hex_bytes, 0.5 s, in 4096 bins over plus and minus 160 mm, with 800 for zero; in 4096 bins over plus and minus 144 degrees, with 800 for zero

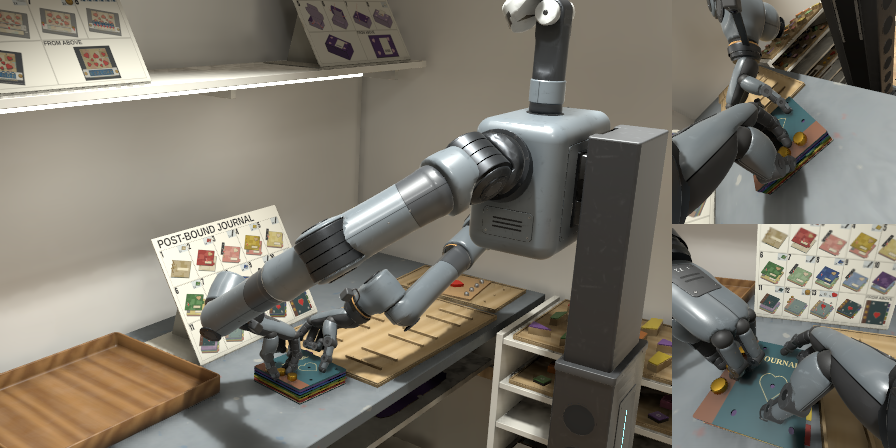R -36 760 1618, -36 85 -37, -66 4 75, 55, tips 19 -2 123, 28 95 125, 6 44 74, -13 41 65. L -92 758 1554, 5 100 2, -79 5 -61, 13, tips 18 -32 122, 25 -60 123, 6 -63 123, -13 -41 63. Base. Camera 806, 1 27 96, 100 -3 0

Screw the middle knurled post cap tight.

8008008008008008007458008008008008008008008008008008008008017EE8267F97DE53EFFF83565B7427F68BF7BF8008B07B58018017F9800800800
